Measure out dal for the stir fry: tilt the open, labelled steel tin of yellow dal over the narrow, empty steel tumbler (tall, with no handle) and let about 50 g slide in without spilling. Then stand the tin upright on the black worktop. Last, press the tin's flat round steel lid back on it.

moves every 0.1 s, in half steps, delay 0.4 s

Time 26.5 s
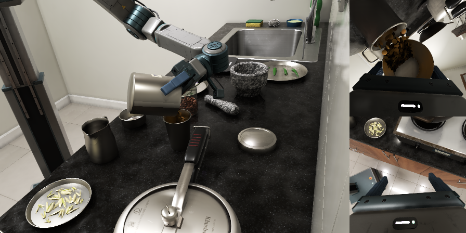C530 R332563316552586495498496400110e280551399 L481577403427519435539433437099e463550507

L483504500508500470500
L477506499510500459500
L477506499509500454500
L479508498511500453500
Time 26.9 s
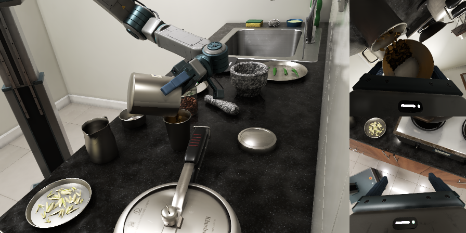C530 R332563316551586495498496400110e280551399 L481577403427520435537432437099e463550507

L480508497511500453500
L483510497511500456500
L484506499508500460500
L484498499508500463500
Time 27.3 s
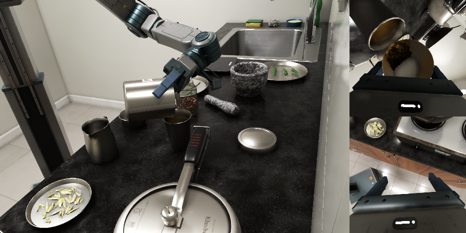C530 R332563316552586495498496400110e280551398 L478579403435543437519429432099e463550513

L483490500508500463500
L484482499510500461500
L484482499510500461500
L484482499510500461500
